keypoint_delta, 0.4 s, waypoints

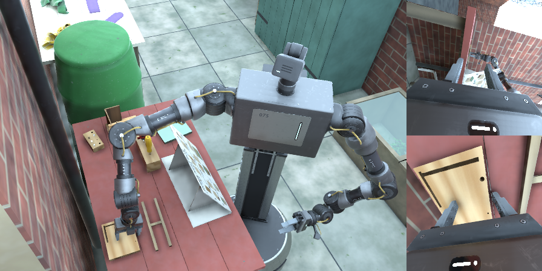R -266 1555 778, -13 99 -5, 93 14 34, 80. L 411 1555 822, -93 0 -37, 0 -100 0, 50. Base. Camera 1576, 3 75 66, 100 -4 0

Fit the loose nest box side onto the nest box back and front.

R526509428512504501503497501 L498500499501501499501501499
